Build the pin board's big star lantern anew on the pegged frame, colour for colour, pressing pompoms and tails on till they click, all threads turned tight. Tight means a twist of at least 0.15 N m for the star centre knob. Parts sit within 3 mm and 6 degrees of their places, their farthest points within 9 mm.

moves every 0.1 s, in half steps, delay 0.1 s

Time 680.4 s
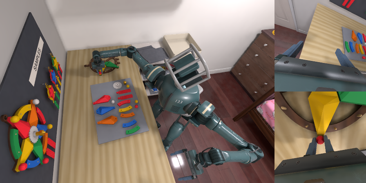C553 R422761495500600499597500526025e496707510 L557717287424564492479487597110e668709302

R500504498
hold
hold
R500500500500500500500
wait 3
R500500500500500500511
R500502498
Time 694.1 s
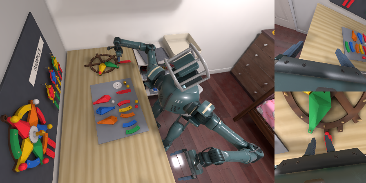C553 R464750528500600500474500597030e538708522 L557717288424564492479487597110e668709302

R501500382
R501500380e486506501
R501500380
R501500380
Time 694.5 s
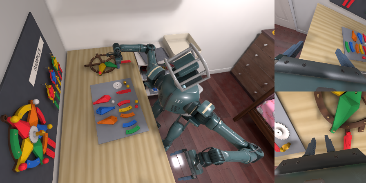C553 R465749504500600500474500597030e538708522 L557717288424564492479487597110e668708303

R503500380498498498500
R503500382e446500495
R501500382e431506490
R501500382
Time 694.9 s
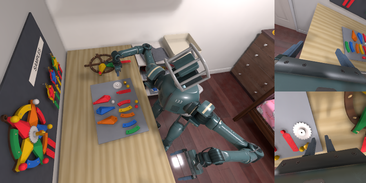C553 R466749480500600500473500596030e529707522 L557717288424564492479487597110e668708303

R501500380
R503500380
R502502388
R503506400
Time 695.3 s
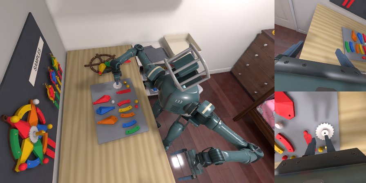C553 R466749455500600500473500596030e511707517 L557717288424564492479487597110e668709302

R501514426500500500500
R500522458
R499522484
R500512496
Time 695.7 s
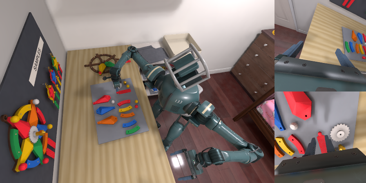C553 R467752442500600500473500596030e497707511 L557717288424564492479487597110e668709302

hold
hold
hold
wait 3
R500510500
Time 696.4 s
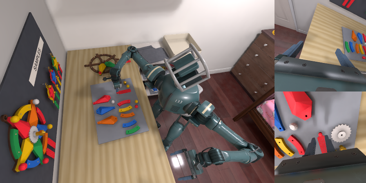C553 R467753442500600500473500596030e497707510 L557717288424564492479487597110e668709302

R502522500
R502536500500498500500
R500544500
R500540500
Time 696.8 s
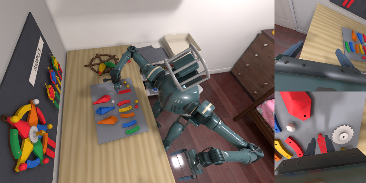C553 R467758442500600500472500596030e498706511 L557717288424564492479487597110e668709302

R500530502e502506502
R500516500
R500506500
hold
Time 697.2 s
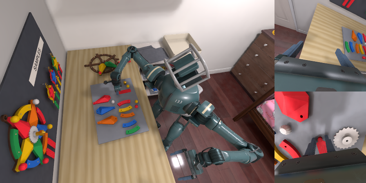C553 R467764442500600499472501596030e498707511 L557717288424564492479487597110e668709302

hold
R500500500500500500470
hold
hold
hold
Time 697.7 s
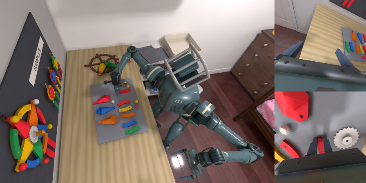C553 R467764442500600499472501596016e498707511 L557717288424564492479487597110e668709302

hold
hold
R500492500
R500480500
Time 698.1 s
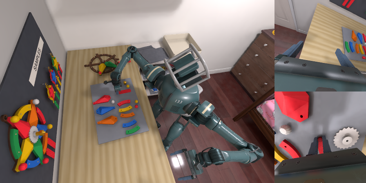C553 R467764442500600499472501596015e498707511 L557717288424564492479487597110e668709302

R500460502
R500436504
R498432526
R496448562
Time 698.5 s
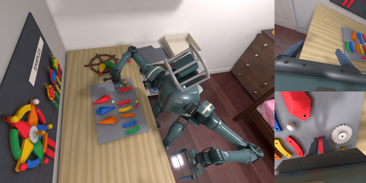C553 R467754443500600499472501596015e498707511 L557717288424564492479487597110e668709302

R495472594e577502539
R494488610e589502538
R494498616e589504532
R493502618
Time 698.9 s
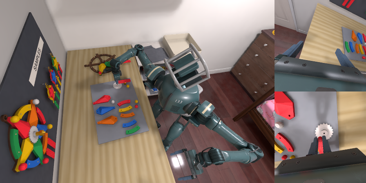C553 R466748462500600499472501596015e512707518 L557717288424564492479487597110e668709302

R494502616500502500500
R494500616
R494500616e557504509
R496502616e542504504
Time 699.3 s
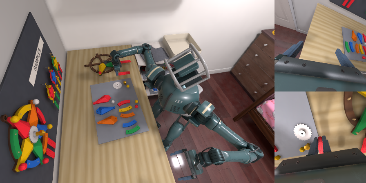C553 R464749486501600499473501596015e528707522 L557717288424564492479487597110e668709302

R494502616502500500500e534504503
R494500616e526502502
R494500614e516498499
R496502616e508496501 Le498504500
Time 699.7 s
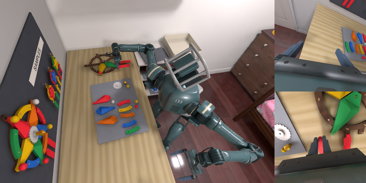C553 R463749510501600499473501596015e535708522 L557717288424564492479487597110e668708303

R494500614e496498500
R494498616502500502500e490492499
R494502616e480494498 Le502500500
R494500614e472494497
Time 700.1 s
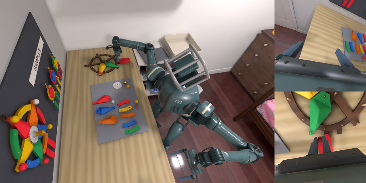C553 R462749534500600499473501596015e535707522 L557717288424564492479487597110e667709302

R493514596502500500500e466496497
R496540570e474510498
R496550540
R496544518502500500500
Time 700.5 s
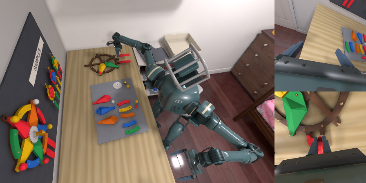C553 R461754552500600499474501596015e529707522 L557717287424564492479487597110e668709302

R498528504
R498512498
hold
hold
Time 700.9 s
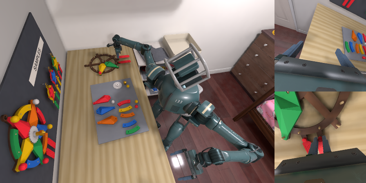C553 R460759553500600499474501596015e528709522 L557717288424564492479487597110e668708303

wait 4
R500502500
R500506500
R500510498
R502512498
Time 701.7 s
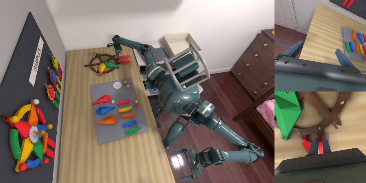C553 R460760553500600499474501596015e528709522 L557717288424564492479487597110e668708303

R502510498500498500500
R500508500
R500508500
R500510500
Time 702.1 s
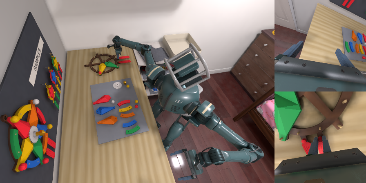C553 R460762553500600499473501596015e529710522 L557717288424564492479487597110e668708303

R500510500
R500510500
R500510500
R500512500
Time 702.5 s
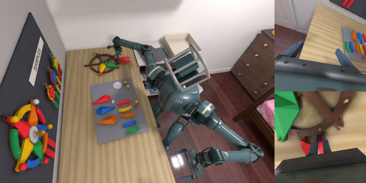C553 R460763553500600499473501596015e529710522 L557717287424564492479487597110e668708303

R500514500
R500518500
R500520500
hold
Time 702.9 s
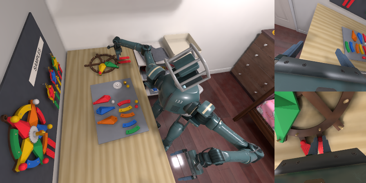C553 R460764553500600500473500596015e529710522 L557717287424564492479487597110e668708303

R500516500
R500510500
R500504500
R500502500
hold
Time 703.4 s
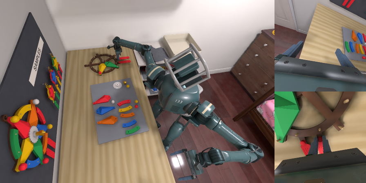C553 R460764553500600500473500596015e529710522 L557717287424564492479487597110e668709303

hold
R500502500498500500511
hold
hold
hold
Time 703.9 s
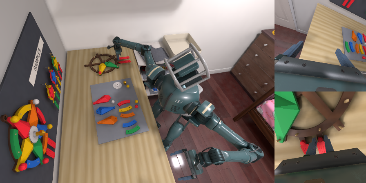C553 R460764553500600499473501596026e529710522 L557717288424564492479487597110e668709303

R500498500
R500496500
R500490500
R500482500
R500464498e502496500
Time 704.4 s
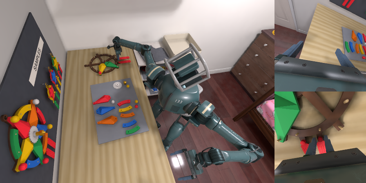C553 R460763553500600499473501596026e529710522 L557717288424564492479487597110e668708303

R501440494
R503434470
R504450434
R507474404500498500514
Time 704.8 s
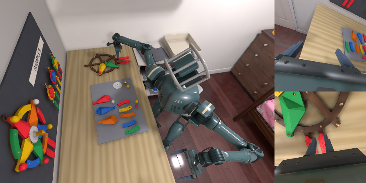C553 R461753550500600499473501596026e530707522 L557717288424564492479487597110e668709302

R508490390e534508503
R510498384498498500500
R511502382498498500500
R511504382498498500500
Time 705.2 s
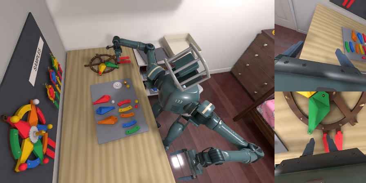C553 R463749529500600500472500596040e537707522 L557717288424564492479487597110e668708303

R509502382498498500500e500508500
R509500382498498500500e488506499
R511500382498496500500e482508500
R511500382
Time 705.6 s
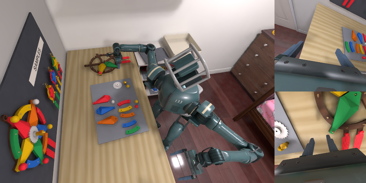C553 R465749506500600500470500595040e538708522 L557717288424564492479487597110e667709302

R509500382
R511502382498498498500
R511500382e438502492
R510500384498498500500e429504488
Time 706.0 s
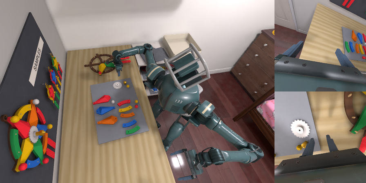C553 R468749482500600500468500595040e530707522 L557717288424564492479487597110e668709303

R510498384498496500500e421500483
R512498385e412494474
R514500385e403502465
R516500385500498500500
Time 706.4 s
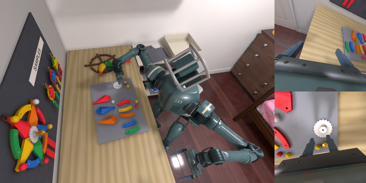C553 R470749458500600500466500594040e514707518 L557717288424564492479487597110e668709302

R518500385
R522500386500498498500
R524500388498498498500
R526500388
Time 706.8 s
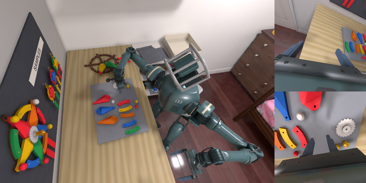C553 R474749434500600500465500594040e491708506 L557717288424564492479487597110e668709302

R528500388500498500500
R532500388
R534500391500498500500e429504377
R536500391e443498376
